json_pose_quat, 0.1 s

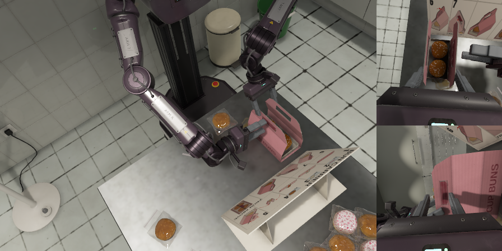R 605 -59 173, 8 99 -7, 0 -7 -100, 45. L 550 11 174, 42 0 -91, 1 -100 0, 70. Base. Camera 1021 -476 1159, -50 19 -84, 56 82 -15
{"right": {"position": [0.605, -0.059, 0.173], "rotation": [0.680, -0.732, 0.027, -0.028], "gripper": 0.045}, "left": {"position": [0.550, 0.011, 0.174], "rotation": [0.000, -0.977, -0.005, -0.215], "gripper": 0.070}, "base": [0.000, 0.000, 0.000]}

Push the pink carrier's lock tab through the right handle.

{"right": {"position": [0.605, -0.058, 0.173]}, "left": {"position": [0.552, 0.013, 0.174]}}
